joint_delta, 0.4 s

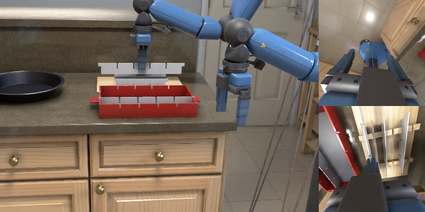R joints 20 20 91 0 -111 -5, 524 -375 97, 0 -1 -100, -25 -97 0, 2. L joints -14 5 109 0 -115 14, 444 124 86, 0 0 -100, 0 -100 0, 94. Torso joints 819. Base. Camera 1043 1051 507, -36 -86 -35, -93 37 3

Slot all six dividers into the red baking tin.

R371504494503502630498 B500500500
